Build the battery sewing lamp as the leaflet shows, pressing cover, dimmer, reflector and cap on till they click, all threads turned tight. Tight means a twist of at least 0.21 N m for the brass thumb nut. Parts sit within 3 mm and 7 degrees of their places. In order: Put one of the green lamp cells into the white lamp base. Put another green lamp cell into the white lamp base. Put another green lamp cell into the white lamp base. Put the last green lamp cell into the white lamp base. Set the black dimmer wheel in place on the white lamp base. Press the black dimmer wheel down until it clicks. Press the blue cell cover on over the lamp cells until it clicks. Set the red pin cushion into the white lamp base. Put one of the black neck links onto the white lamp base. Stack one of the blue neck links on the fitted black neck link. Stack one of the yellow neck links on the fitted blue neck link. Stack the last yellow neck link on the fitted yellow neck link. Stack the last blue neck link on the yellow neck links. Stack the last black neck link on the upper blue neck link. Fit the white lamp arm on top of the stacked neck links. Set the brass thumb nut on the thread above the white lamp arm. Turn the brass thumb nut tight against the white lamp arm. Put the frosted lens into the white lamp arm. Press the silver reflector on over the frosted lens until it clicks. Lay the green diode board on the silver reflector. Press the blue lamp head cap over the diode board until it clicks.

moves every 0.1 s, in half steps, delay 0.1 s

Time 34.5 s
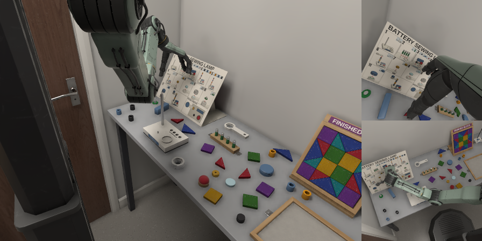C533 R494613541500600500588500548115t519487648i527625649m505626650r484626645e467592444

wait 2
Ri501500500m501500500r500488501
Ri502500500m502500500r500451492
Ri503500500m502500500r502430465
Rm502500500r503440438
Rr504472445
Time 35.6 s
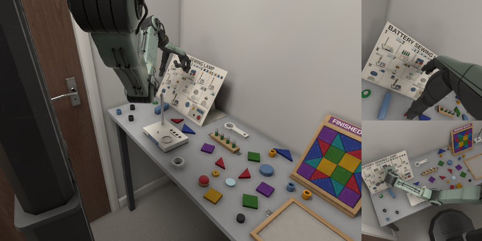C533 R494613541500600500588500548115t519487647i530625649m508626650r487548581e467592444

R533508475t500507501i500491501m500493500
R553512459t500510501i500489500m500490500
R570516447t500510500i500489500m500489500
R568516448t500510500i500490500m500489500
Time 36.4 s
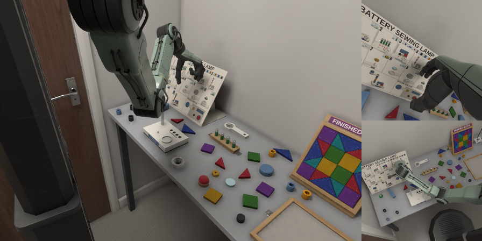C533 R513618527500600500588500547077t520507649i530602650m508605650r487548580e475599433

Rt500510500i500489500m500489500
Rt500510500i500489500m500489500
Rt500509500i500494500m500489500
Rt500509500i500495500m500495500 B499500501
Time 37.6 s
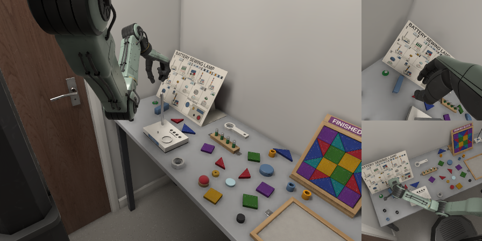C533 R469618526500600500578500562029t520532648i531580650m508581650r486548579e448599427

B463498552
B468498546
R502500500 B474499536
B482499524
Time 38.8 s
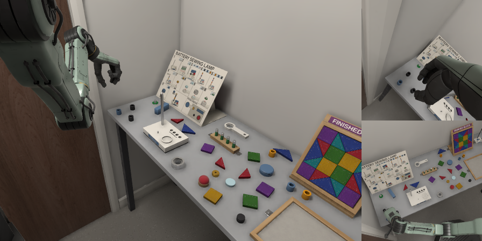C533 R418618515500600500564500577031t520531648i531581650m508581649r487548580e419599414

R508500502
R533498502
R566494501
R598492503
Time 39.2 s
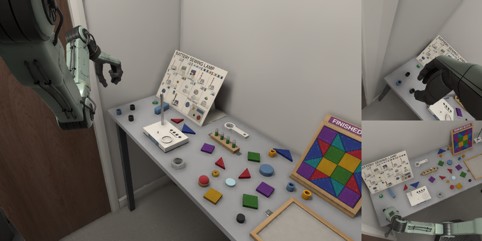C533 R421618515500600500564500577031t520531648i531581650m508581649r487548580e420600414

R620492504
R631492505500502500500
R630490506
R626490506
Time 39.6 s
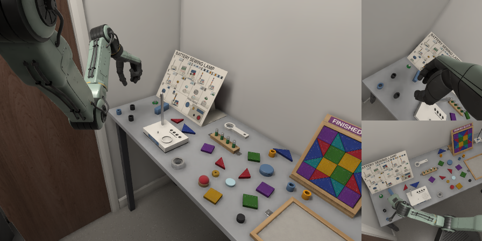C533 R446616516500600500564500577031t520531648i531581650m508581649r487548580e430600415

R627492502
R625502495
R621512486500502498500
R615520476
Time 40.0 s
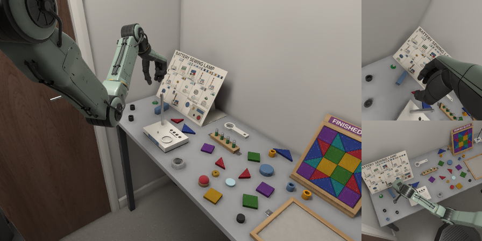C533 R475615517499600500564501577031t520531648i531581650m508581649r487548580e443598416

R608526470
R600536462
R591544456500502500500
R586548451
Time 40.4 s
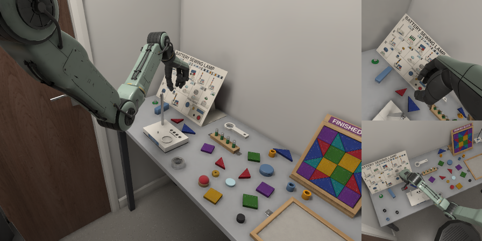C533 R499621510500600500565500576031t520531648i531581650m508581649r487548580e453599412

R584550450
R582552450
R580550449
R582550450
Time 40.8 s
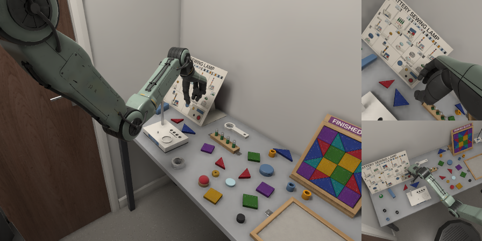C533 R518632499499600499565501576031t520531648i531581650m508581649r487548580e459601404

R582550450500502498500
R581550452
R577550453
R558550464
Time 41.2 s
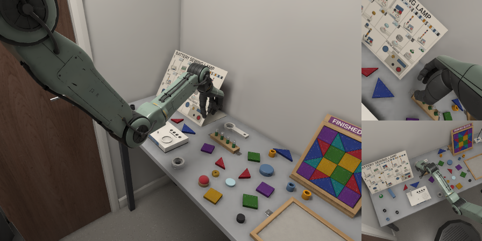C533 R537643488500600500566501575031t520531648i531581650m508581649r487548580e465602399

R536546478
R517528490
hold
hold
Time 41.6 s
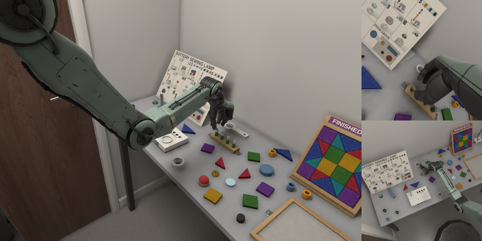C533 R546653482500600500566500575031t520531648i531581650m508581649r487548580e469601396

hold
R498512501t500501500m500499500
R498526501t500504500i500496500m500496500
R498530501
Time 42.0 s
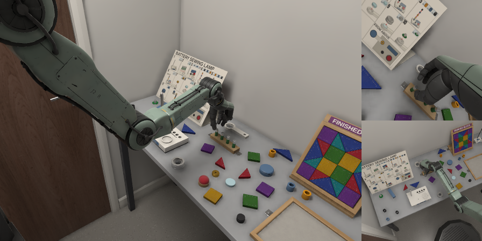C533 R546654482500600500566500575031t520531648i531581650m508581649r487548580e468601396

R498528501t500504500i500496500m500496500
R498522500t500503500i500496500m500496500
R500518500t500503500i500496500m500496500
R500510500t500503500i500496500m500496500
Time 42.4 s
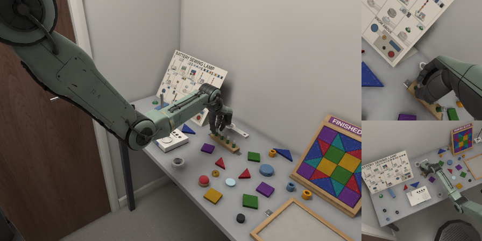C533 R545660483500600500566500575021t520536648i531577650m508576649r487548580e468601396

Rt500503500i500496500m500496500
R500500500t500503500i500496500m500496500
Rt500503500i500496500m500496500
Rt499503500i500496500m500496500
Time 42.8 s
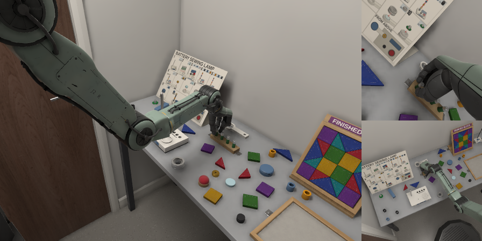C533 R545661483500600500566500575013t520539648i531571650m508571650r487548580e468601396

Rt499503500
Rt500504500
Rt500503499r500500499
Rt501507498i499497499m500497499r500500497
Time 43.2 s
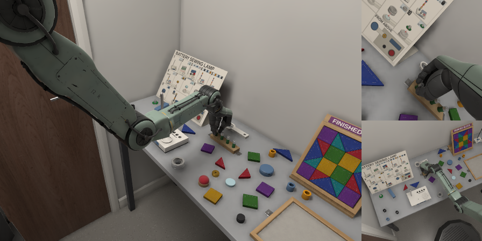C533 R545661483500600500566500575007t519542649i531568650m508568650r487548580e468601396

Rt501511496i499494498m500494497r500500496
hold
Rt501511497i499493498m500494497r500500496
Rt501510497
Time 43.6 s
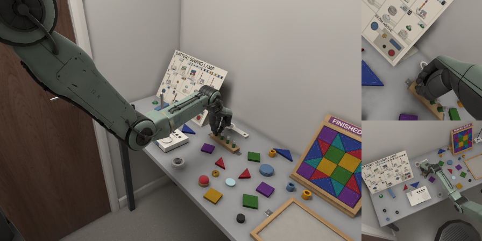C533 R545661483500600500566500575004t520544648i531567650m508567649r487549576e468601396

R498486500i499494498r500500497
R496460499r500501497
R475450494500498500500
R431462486500492502500r500501497
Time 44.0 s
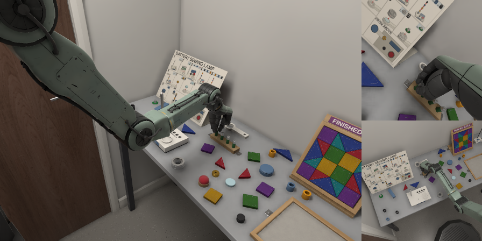C533 R545657483500600500566500575004t520544648i531566650m508567649r487549572e468602396

R396478477500488502500
R385486474500488500500r500501497
R385490474500486502500
R389492475500486502500
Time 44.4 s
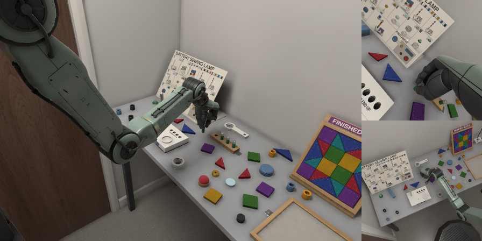C533 R526651478501600500560499580004t520544648i531566650m508567649r487550569e455609387

R402500479500488502500r500501499
R430516485500492502500
R455522491500494502500
R480514497
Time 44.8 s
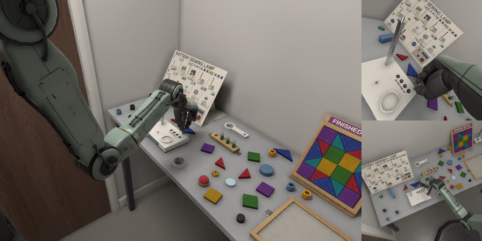C533 R504652473501600501553499585004t520544648i531566650m508567649r487551567e443614376

hold
hold
R500500498
hold
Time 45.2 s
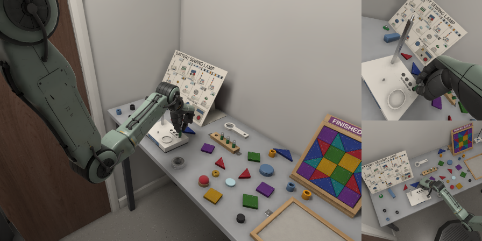C533 R503653473500600500552500585004t520544648i531566650m508567649r487551567e442614376

hold
hold
R500500500
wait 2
R500504502
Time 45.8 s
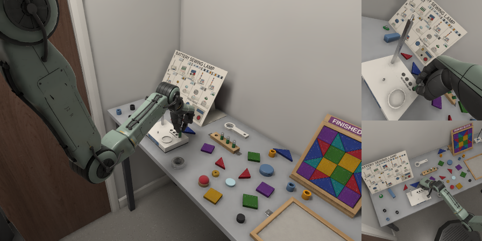C533 R502653473500600500552500585004t520544648i531566650m508567649r487551567e442614376

R500510502
R500518502
R500524500
R500528500
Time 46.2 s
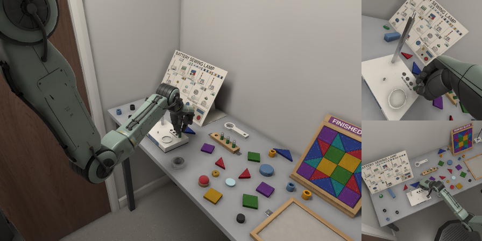C533 R502655473500600500552500585004t520544648i531566650m508567649r487551567e442614376

R498528500
R498518500
hold
hold
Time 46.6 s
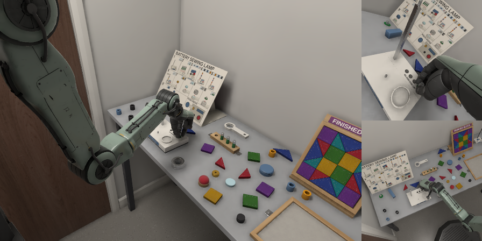C533 R502661474500600500552500585004t520544648i531566650m508567649r487551567e442614375

hold
Rt500505499i499498499m500497499
R500502500t500501500i500499500m500499500
Rt500499500i500501500m500501500
R500502500
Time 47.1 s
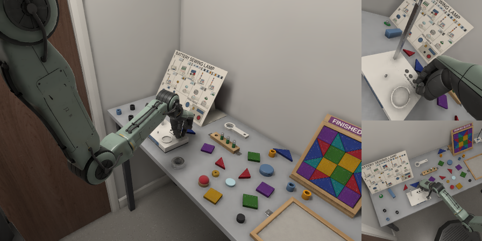C533 R502661474500600500552500585005t520543648i531567650m508568650r487551567e442614375

Rt500499500i500501500m500501500
R500500500t500499500i500502500m500502500
R500496500t500495500i500506500m500506500r500500501
R500488500t500491500i500512500m500511500r500498506
R500470500t500489500i500512500m500511500r500499506
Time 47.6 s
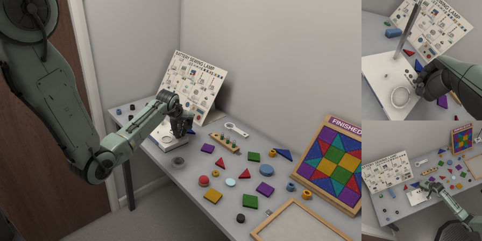C533 R502660474500600500552500585017t520538648i531574650m508574649r487551569e442614375

R508454500500502500500t500493500r500499506
R541456502500506500500i500503500r500499506
R576466502500512502500r500499505
R598480503500514502500r500499504
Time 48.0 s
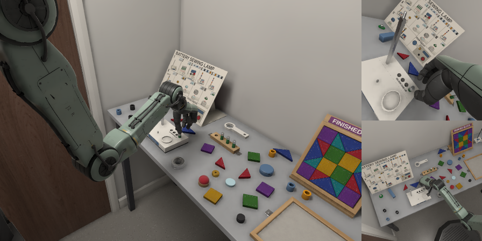C533 R511651474500600501556500583031t520531648i531581650m508582650r487549577e447613380

R610492506500516500500
R608496505499518498500
R602496504499516498500r500500501
R600496503500516498500
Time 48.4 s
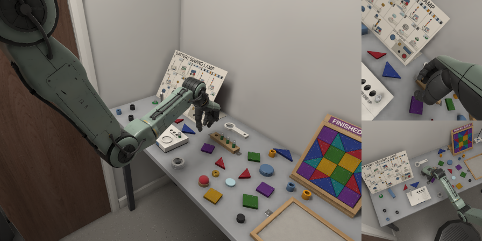C533 R532650475499600500565501576032t520531648i531581650m508582650r487549579e456609386

R594498502500516498500
R569512502500510498500
R541524502500506498500
R518518500
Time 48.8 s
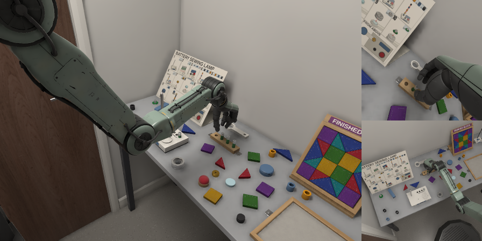C533 R550651475499600500572501570032t520531648i531581650m508582650r487549580e468603393

hold
hold
hold
hold
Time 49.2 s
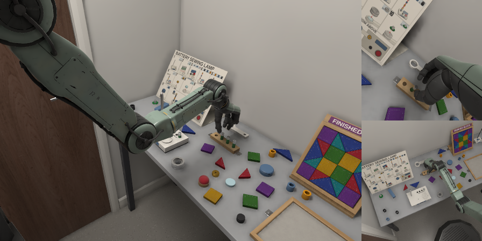C533 R551652475500600500572500569032t520531648i531581650m508582650r487549580e469602393

R500502500
R498508501t500503500i499497500m500497500
R498520501t500504500i499495500m500496500
R498530501m500496500
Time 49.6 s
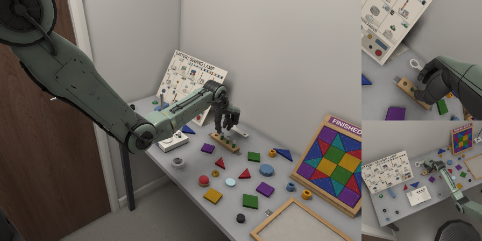C533 R551654475500600500572500569029t520532648i531580650m508580650r487549580e469602393

R500530502t499503500i500495500m500495500
R500526500t499503500i500496500m500496500
R500522500t500503500i500495500m500495500
R500514500t500503500i500495500m500495500
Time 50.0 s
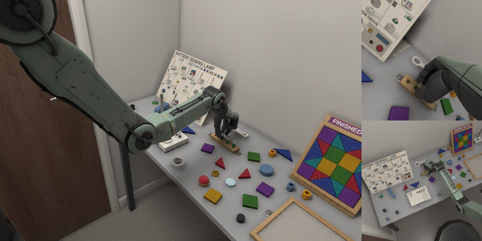C533 R551660475500600500572500569019t519536648i530574650m508575650r487549580e469602393

R498506500t500503500i500495500m500495500
Rt500504500i500495500m500495500
R500500500t500504500
Rt500504500
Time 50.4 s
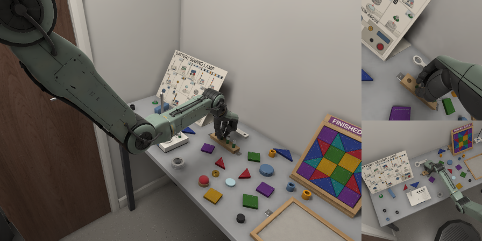C533 R551662475500600500572500569009t520540648i530568650m508569650r487549580e468602393

Rt500499500
Rt500504499i500497499m500498499r500500499
Rt501509497i499495498m500495498r500500496
Rt501512496i499494498m499494497
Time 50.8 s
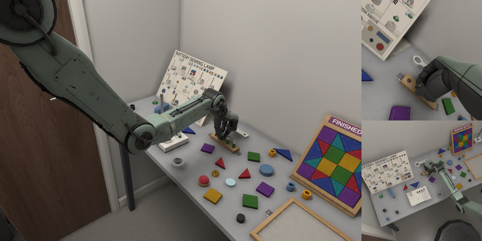C533 R551662475500600500572500569007t519541648i531567650m508568650r487549579e468602393

Rr500500496
Rt501510497i499494498r500500497
Ri499493497r500500497
Rr500500497
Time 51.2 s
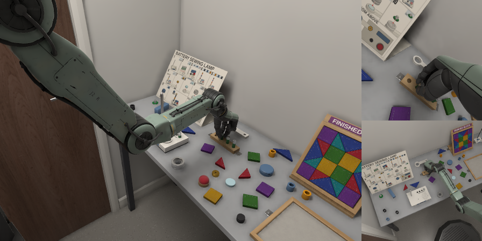C533 R551662475500600500572500569003t520544648i531567650m507566649r487549574e468602393

R500484500i498493498m500496499r500501497
R498460500
R473452508500496500500r500501497
R431464521500488500500
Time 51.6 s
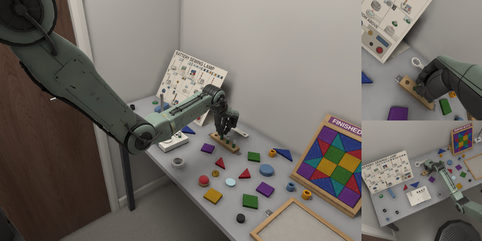C533 R550656476500600500572500569003t519544648i531566650m508566649r487550571e468603393

R401478526500480500500r500501497
R387488524500478502500
R385492516500478502500
R390494504500478502500
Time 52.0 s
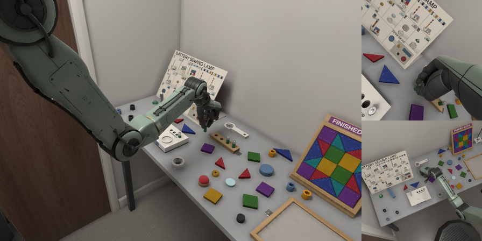C533 R528651481500600500561499579003t519544648i531566650m508566649r487551568e459607390

R395496493500478502500
R397496486500480502500
R411504485500484502500
R439518488500488502500
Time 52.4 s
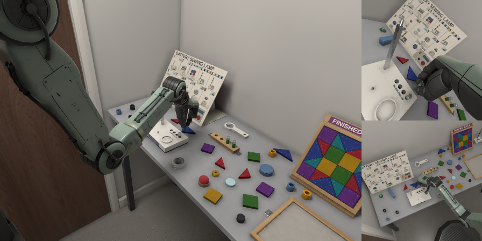C533 R505650479501600500549499587003t519544648i531566650m508566649r487551568e447612382

R466522494500492502500
R488514499
hold
hold
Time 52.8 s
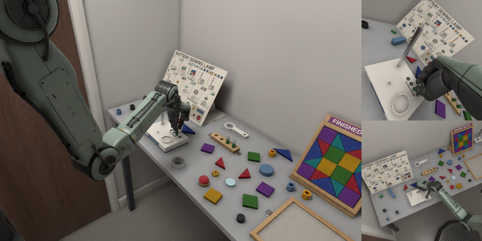C533 R499654478500600500544500590003t519544648i531566650m508566649r487551568e443614378

hold
R502502500501500502500
R504508501505500505500
R502516500
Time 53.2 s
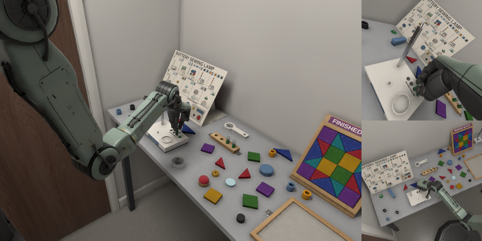C533 R499654478499600501545500590003t519544648i531566650m508566649r487551568e443613378

R500524500
R500528500
R498528500
R498518500
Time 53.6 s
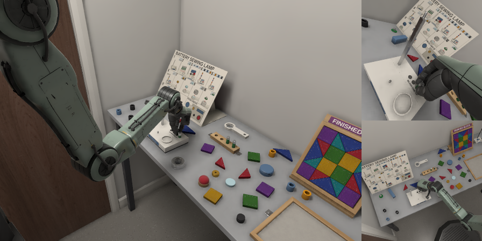C533 R499659478498600502544499590003t519544648i531566650m508566649r487551568e443614377

R500506500
hold
hold
R500500500t500505499i499496499m500498499
R500502500t500501500i500499500m500499500
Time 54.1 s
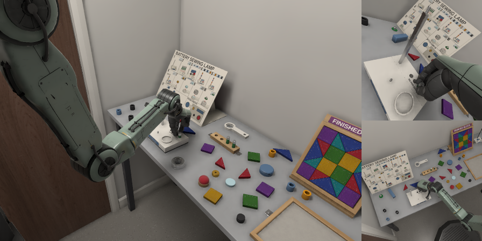C533 R499661478498600502545499590003t519544648i531566650m508566649r487551568e443614377

Rt500499500i500501500m500501500
R500502500
Rt500499500i500501500m500502500
R500500500i500501500m500502500
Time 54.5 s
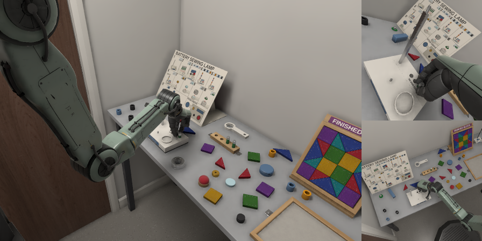C533 R499661478498600502545499590006t519542648i531567650m507567649r487551568e443614377

R500496500t500495500i500506500m500506500r500500501
R500488500t500490500i500514499m500513500r500498506
R500470500t500489500i500514499m500514500r500499506
R506456499i500508500m501509501r500499507
R534456494500506500500t500498500m501503500r500499506
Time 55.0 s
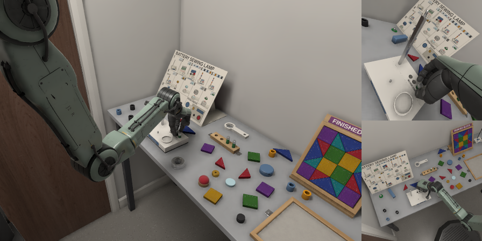C533 R499658478498600502545499590027t519533648i531579649m508579649r487549572e443614377

R567464487498512500500r500499505
R592478485498516500500m500499500
R605492482498518500500r500500502
R609496483499520498500
